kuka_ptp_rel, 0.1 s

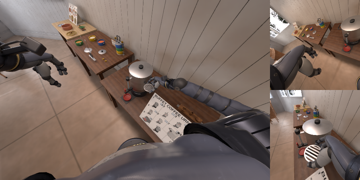R joints -1 61 -21 120 46 -37 63, 470 -230 1046, 10 61 -79, 98 -17 -1, 48, tips 15 3 125, 15 87 125, 6 45 62, -10 42 56, -22 42 51. L joints 115 64 -88 134 81 -84 66, 430 199 1319, 0 0 -100, -99 11 0, 47, tips 15 -16 125, 24 -78 126, 6 -78 126, -10 -40 66, -21 -39 59. Torso joints 886. Base. Camera 119 -20 1586, 54 -15 -83, -27 -96 0

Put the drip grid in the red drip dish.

R: PTP_REL {A1 -1.00, A2 -7.34, A3 -0.57, A4 1.47, A5 -10.36, A6 -5.85, A7 4.41}
R: GRIP(32.7)
